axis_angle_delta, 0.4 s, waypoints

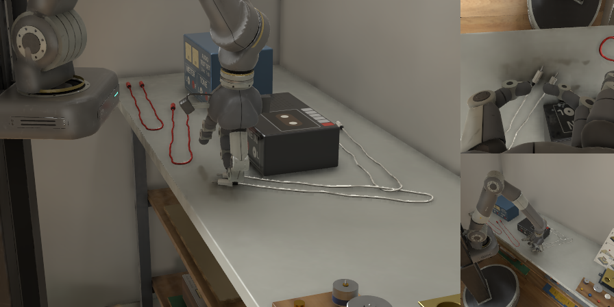R 437 -152 30, -7 8 -99, -28 96 10, 20, tips 0 -23 158, 30 124 157, 0 20 160, -30 124 157. Base. Camera 548 -1497 571, -8 93 -35, 100 8 -1

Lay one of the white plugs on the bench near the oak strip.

position: 0.0 0.0 -2.2; rotation: 0.30 -0.95 -0.12 0.2; gripper: 1.0; thumb: 0.0 0.6 0.0; index: 0.0 0.1 0.0; middle: 0.0 -0.5 0.0; ring: 0.0 0.1 0.0
